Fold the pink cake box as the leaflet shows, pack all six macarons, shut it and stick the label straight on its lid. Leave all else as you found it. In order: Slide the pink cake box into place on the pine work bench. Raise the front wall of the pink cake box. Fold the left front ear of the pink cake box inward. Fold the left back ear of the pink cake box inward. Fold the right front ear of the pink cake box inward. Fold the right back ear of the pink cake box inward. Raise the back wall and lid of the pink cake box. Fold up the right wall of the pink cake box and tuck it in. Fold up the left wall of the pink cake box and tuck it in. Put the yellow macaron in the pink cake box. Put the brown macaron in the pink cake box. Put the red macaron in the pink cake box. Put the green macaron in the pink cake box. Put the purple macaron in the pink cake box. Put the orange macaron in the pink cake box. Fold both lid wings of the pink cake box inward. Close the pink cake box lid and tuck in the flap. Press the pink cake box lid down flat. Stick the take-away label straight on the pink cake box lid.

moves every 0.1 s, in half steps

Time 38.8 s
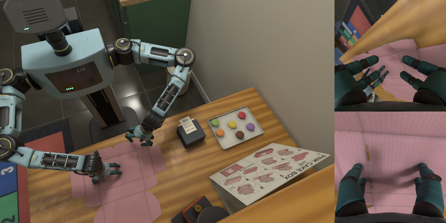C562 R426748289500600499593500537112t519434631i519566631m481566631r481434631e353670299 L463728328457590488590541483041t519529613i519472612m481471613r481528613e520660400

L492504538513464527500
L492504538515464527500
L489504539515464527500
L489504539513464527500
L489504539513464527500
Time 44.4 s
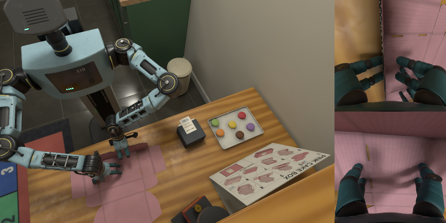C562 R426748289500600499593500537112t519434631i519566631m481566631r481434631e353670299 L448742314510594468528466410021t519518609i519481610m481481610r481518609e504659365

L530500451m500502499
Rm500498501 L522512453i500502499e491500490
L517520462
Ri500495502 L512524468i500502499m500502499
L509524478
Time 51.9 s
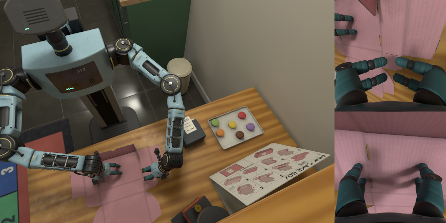C562 R426748289500600500593500537112t519434631i519566631m481566631r481434631e353670299 L484742287460591489587542526015t519517608i519486607m481485607r481515607e505666367

Rm500497501 L522584459505498476500i500495503m500495503
L505566476
L485540488
Rt499502501 L474518490
L475492492
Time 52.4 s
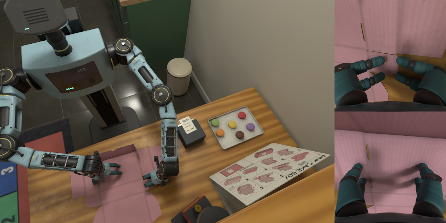C562 R426748289500600499593500537112t519434631i519566631m481566631r481434631e353670299 L485751282468594490590534528020t519519609i519482609m481482609r481519609e496672359

L479474494
L478460496r500498500
Ri500496502 L474450494t500497498i500502499m500502499r500497498e509468504
L464450493t500495497i500504498m500505498r500494496e503466497
Rr500505502 L457452490
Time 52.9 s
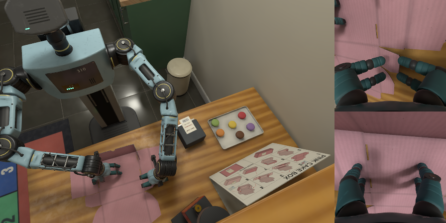C562 R426748289501600500593500536112t519433631i519565632m481565631r481433631e352670299 L482742281468594490590534528019t519520608i519485608m481485608r481520608e498667359

L445458487
Ri500497501 L436466484t500498500m500501499r500496499
Rt500504501m500499500 L428482481t500498500r500497500
Rt500504502m500499501 L424500479t500498500i500502499m500501499r500497500
L426518480t500499501i500501500m500499500
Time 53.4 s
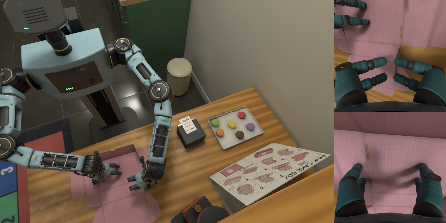C562 R425747289500600500593500536112t519434631i519566631m481566631r481434631e353670299 L469735277468594490590534528010t519513606i519487607m481487607r481513606e495663356

Rr500505502 L430534482t500502502i500499501r500501502
R497514501 L439548485i500497501m500497501
Rt499503501 L449560487t500507504i500495502m500496502r500505503
L459560489t500504502m500496502e460534480
L471554493t500502501r500504502e465528484
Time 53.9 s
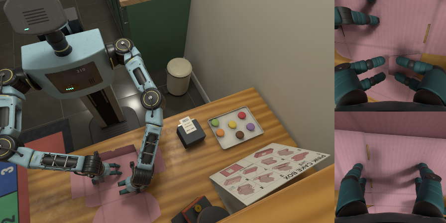C562 R425747289500600500593500536112t518434631i519566631m481566631r481434631e353670299 L458746274467594491590534528019t519518609i519483609m481483608r481517609e486669351

L484536498r500502501
Rt499503500
Ri500496501m500498500r500504502
hold
R500500500500500500500t500502501
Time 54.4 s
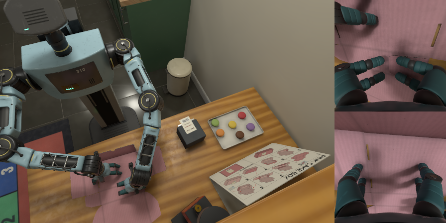C562 R425748289500600499593500536112t518434631i519566631m481566631r481434631e353670299 L456749274467594490590534528020t519518609i519482609m481482609r481518609e484670350

Rm500498501
hold
Rm500498501 L499498502
Rr500503501
R499504504t500500501
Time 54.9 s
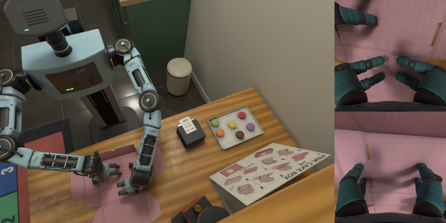C562 R425747289500600499593500536112t518435631i519565631m481566631r481435632e353670299 L456749273467594490590534528020t519518609i519482609m481482609r481518609e484670350

R497512503500498500500 L497504501
R497518503i500498501r500502500 L497508503
R497518503
R497518503503498499500 L499496502
Rt500501500 L503462503
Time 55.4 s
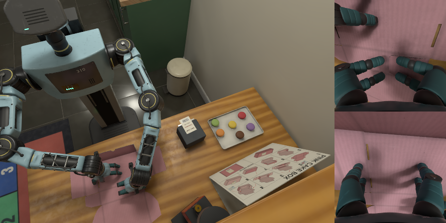C562 R425747289500600500593500537112t518434632i519565631m481566631r481434631e353671299 L456749274467594490590534528019t519518609i519482609m481482609r481518609e484671350

Ri500499501 L512428509501500496500
R497516503500498500500t500501499 L520406521504500489500
Rm500499501 L526402532507500481500e537424516
L529404537507500475500e528416517
L529414537507502475500
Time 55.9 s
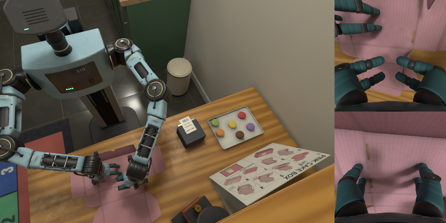C562 R425748289501600500593499537112t518435630i519566631m481566631r481434631e353671299 L461730279478597492593523529020t519518609i519482609m481482609r481518609e492657354

Rt501500501 L520442525
R497516503
hold
Rm500499500 L501498503503500499500
Ri500499500
